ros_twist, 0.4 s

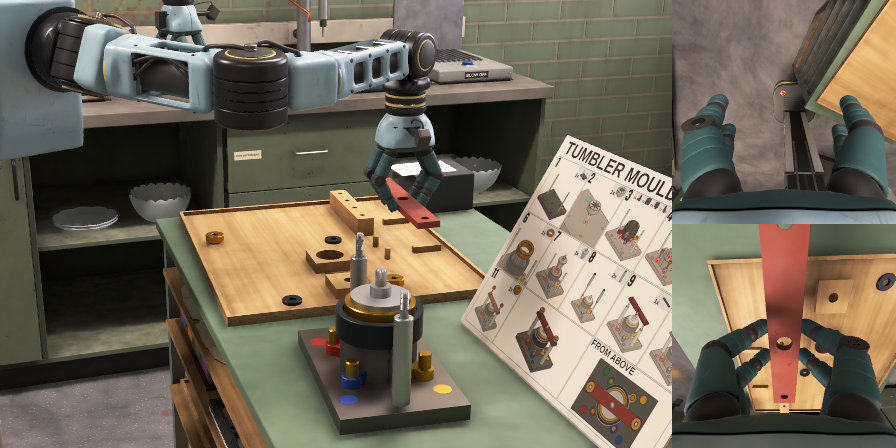R 448 -482 140, 1 -1 -100, -89 46 -1, 27, tips 19 -21 130, 19 22 131, -19 22 130, -19 -22 130. L 453 114 247, 0 0 -100, 0 -100 0, 112, tips 19 66 131, 19 -66 131, -19 -66 131, -19 66 131. Base. Camera -579 -1435 576, 64 69 -32, 73 -68 1

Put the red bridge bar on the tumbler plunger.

right_twist: {linear: {x: -0.214, y: -0.170, z: 0.065}, angular: {x: -0.01, y: 0.00, z: -0.02}}
right_gripper: {position: 0.013}
right_thumb: {thumb_x: 0.000, thumb_y: 0.000, thumb_z: 0.000}
right_index: {index_x: 0.000, index_y: 0.000, index_z: 0.000}
right_middle: {middle_x: 0.000, middle_y: 0.000, middle_z: 0.000}
right_ring: {ring_x: 0.000, ring_y: 0.000, ring_z: 0.000}
left_twist: {linear: {x: 0.000, y: 0.000, z: 0.000}, angular: {x: 0.00, y: 0.00, z: 0.00}}
left_gripper: {position: 0.112}
left_thumb: {thumb_x: 0.000, thumb_y: 0.000, thumb_z: 0.000}
left_index: {index_x: 0.000, index_y: 0.000, index_z: 0.000}
left_middle: {middle_x: 0.000, middle_y: 0.000, middle_z: 0.000}
left_ring: {ring_x: 0.000, ring_y: 0.000, ring_z: 0.000}
cmd_vel: {linear: {x: 0.000, y: 0.000}, angular: {z: 0.000}}
